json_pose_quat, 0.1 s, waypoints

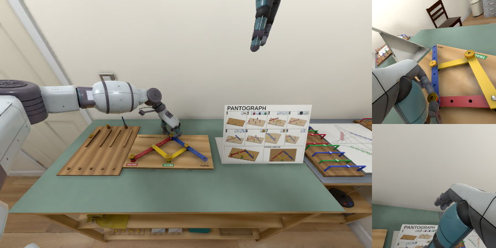R 688 -14 529, 0 0 -100, 99 -11 0, 119, tips 21 -14 152, 30 130 154, 6 130 155. L 681 296 41, 0 0 -100, 5 100 0, 7, tips 25 -38 132, 26 -77 135, 9 -54 84. Base. Camera 209 30 571, 73 27 -63, 35 -94 0
{"right": {"position": [0.688, -0.014, 0.529], "rotation": [0.001, 0.745, 0.667, -0.001], "gripper": 0.119, "thumb": [0.021, -0.014, 0.152], "index": [0.030, 0.130, 0.154], "middle": [0.006, 0.130, 0.155]}, "left": {"position": [0.681, 0.296, 0.041], "rotation": [0.002, -0.025, -1.000, -0.002], "gripper": 0.007, "thumb": [0.025, -0.038, 0.132], "index": [0.026, -0.077, 0.135], "middle": [0.009, -0.054, 0.084]}, "base": [0.000, 0.000, 0.000]}

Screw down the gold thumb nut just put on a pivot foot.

{"right": {"position": [0.689, -0.013, 0.528], "rotation": [0.001, 0.743, 0.670, 0.000]}, "left": {"position": [0.680, 0.294, 0.038], "rotation": [0.002, -0.253, -0.967, -0.009], "gripper": 0.000, "thumb": [0.025, -0.043, 0.130], "index": [0.027, -0.072, 0.133], "middle": [0.009, -0.054, 0.081]}}
